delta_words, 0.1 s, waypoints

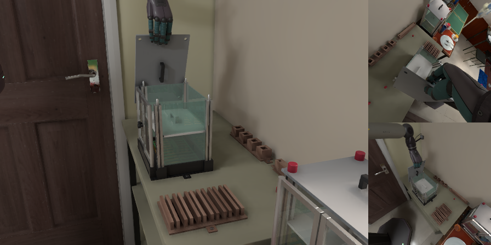R -69 109 1066, -10 94 32, 29 33 -90, 1, tips 15 39 124, 22 55 126, 4 55 125, -13 56 121, -28 70 109. Base. Camera 506, 0 35 94, 100 1 0

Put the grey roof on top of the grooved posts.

R left 5 up 5 away 19 tipnear 3 ccw 1 tipright 1 close 1t498504499i499501500m501500500r500501502l500500500 B500500499
